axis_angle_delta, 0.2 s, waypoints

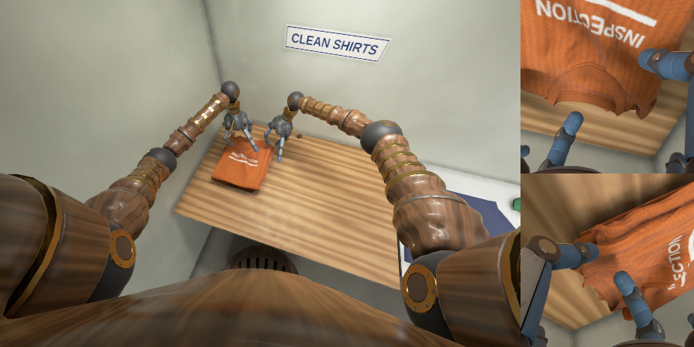R 777 -11 932, -14 32 -94, -19 92 34, 32, tips 0 -27 179, 146 0 157, 0 25 179, -146 0 158. L 758 180 975, -7 -5 -100, -73 68 1, 100, tips 0 60 179, 146 0 157, 0 -60 179, -146 0 157. Base. Head 5 60. Camera 106 6 1735, 49 4 -87, 9 -100 0

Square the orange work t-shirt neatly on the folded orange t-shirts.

right position: 1.2 0.1 -0.9; rotation: 0.80 0.54 -0.24 1.3; gripper: 3.8; thumb: 0.0 -0.2 0.0; index: -0.1 0.0 0.0; middle: 0.0 0.3 0.0; ring: 0.0 0.0 0.0
left position: 0.0 0.0 0.0; rotation: -0.13 0.47 0.87 0.9; gripper: 9.9; thumb: 0.0 0.0 0.0; index: 0.1 0.0 0.0; middle: 0.0 0.0 0.0; ring: 0.0 0.0 0.0
base: 0.0 0.0 0.0
